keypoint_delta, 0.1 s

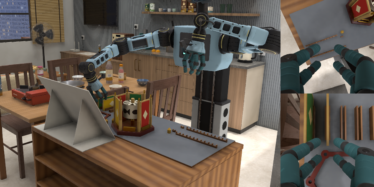R -223 504 1771, 30 90 32, 73 -1 -68, 22, tips 19 -19 131, 19 19 131, -19 19 131, -19 -19 131. L 235 257 1387, -16 98 -8, -45 0 89, 24, tips 19 20 131, 19 -20 131, -19 -20 131, -19 20 131. Base. Camera 590, 0 25 97, 100 -2 0

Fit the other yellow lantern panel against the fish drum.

R502508500501500498495501504t500500500i500500500m500500500r500499500 L500500500502500496498500504t500499500i500500500r500500500 B500500500
